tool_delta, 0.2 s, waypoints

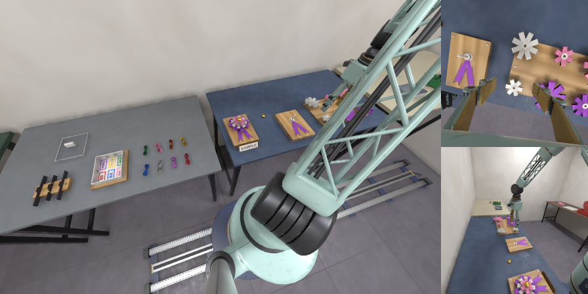R 641 579 655, -2 100 -1, 92 2 40, 107. Base. Camera 689, 0 84 54, 100 0 0

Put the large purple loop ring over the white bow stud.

R482556500498500496509
